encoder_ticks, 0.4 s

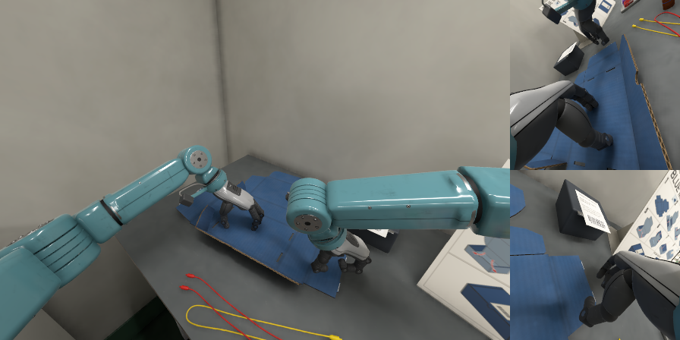R joints 115 16 -109 100 87 -105 160, 505 -128 825, -4 6 -100, 19 -98 -6, 27, tips 16 18 107, 16 76 107, 6 44 74. L joints 82 26 -58 69 90 -77 -49, 616 106 818, 0 0 -100, -11 99 0, 61, tips 15 -8 125, 21 -83 125, 4 -86 125. Torso joints 170. Base. Head 8 31. Camera 220 12 1244, 85 11 -52, 13 -99 0
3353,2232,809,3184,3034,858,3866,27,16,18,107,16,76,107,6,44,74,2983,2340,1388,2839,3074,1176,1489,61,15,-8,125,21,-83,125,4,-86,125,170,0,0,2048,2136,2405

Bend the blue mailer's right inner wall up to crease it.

3353,2230,809,3180,3034,857,3863,26,16,18,107,16,74,107,6,44,74,2971,2336,1387,2826,3070,1186,1474,65,15,-6,124,21,-88,125,4,-85,125,169,0,0,2048,2136,2405
